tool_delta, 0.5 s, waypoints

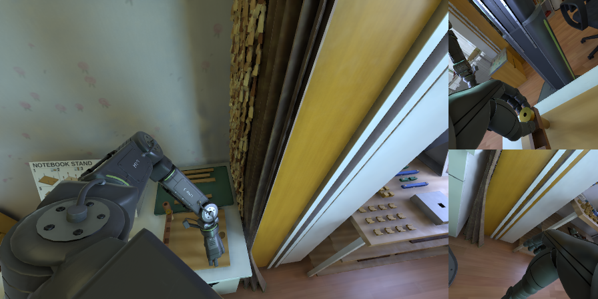R 311 862 -94, -3 100 -9, 31 10 94, 81, tips 13 -10 103, 18 89 104, 3 90 105, -11 90 102, -24 88 86. L -47 759 195, 1 100 0, -29 0 96, 17, tips 13 -25 104, 20 -55 105, 5 -53 104, -9 -35 47, -18 -35 43. Base. Head 35 45. Camera 1597, 0 70 71, 100 0 0

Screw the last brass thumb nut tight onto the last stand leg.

R500500500500500501500 L500500500501501614486t502484494i498506498m500505497r500501501l501501500 B500500500 E499500
